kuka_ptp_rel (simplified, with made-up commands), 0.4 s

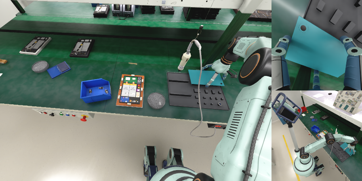R joints 23 47 61 5 61 -115, 570 -253 36, 1 0 -100, 0 100 0, 142, tips 0 -82 146, 68 38 147, -73 41 146. Torso joints 160. Base. Head 5 58. Camera 50 216 636, 53 5 -85, 9 -100 0

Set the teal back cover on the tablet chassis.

PTP_REL {A1 1.68, A2 -4.51, A3 7.42, A4 0.52, A5 -2.73, A6 -5.65}
GRIP(130.6)
